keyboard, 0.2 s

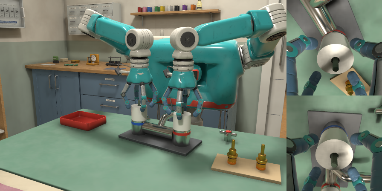R -12 228 847, 0 100 1, 97 0 23, 64, tips 0 -38 123, 39 0 123, 0 39 123, -39 0 123. L 116 226 754, 1 100 0, 31 0 95, 63, tips 0 38 123, 39 0 123, 0 -39 123, -39 0 123. Base. Camera 338, 0 23 97, 100 0 0

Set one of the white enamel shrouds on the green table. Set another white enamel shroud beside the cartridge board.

R> f13 w1 x9 thumb 0 3 0 index -3 0 0 middle 0 -3 0 ring 3 0 0 L> f13 w1 x9 thumb 0 -3 0 index -3 0 0 middle 0 3 0 ring 3 0 0
